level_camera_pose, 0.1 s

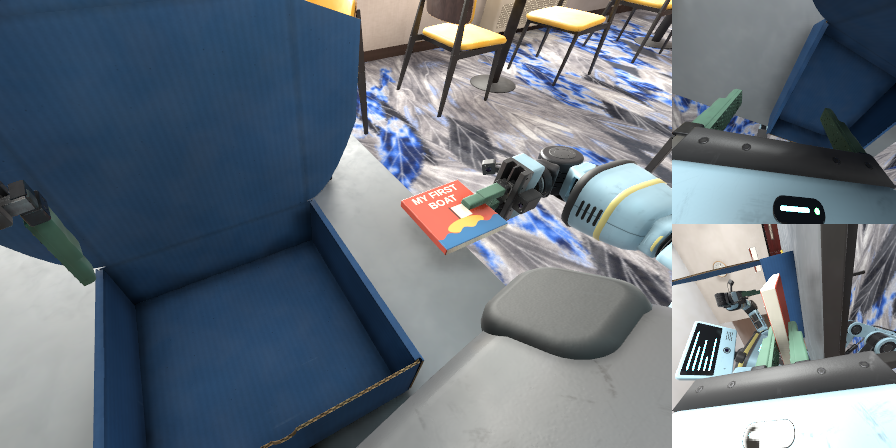R 221 371 399, -89 3 -45, 2 100 3, 14. L -262 223 127, 0 100 0, 78 0 62, 110. Base. Head -37 46. Camera 424, 0 72 70, 100 0 0
R555593350411503455502600503014 L435556282500600500578500562110 B500500500 E500500

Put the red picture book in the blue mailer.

R555585348411509455507600505008 L429556278500600500576500566110
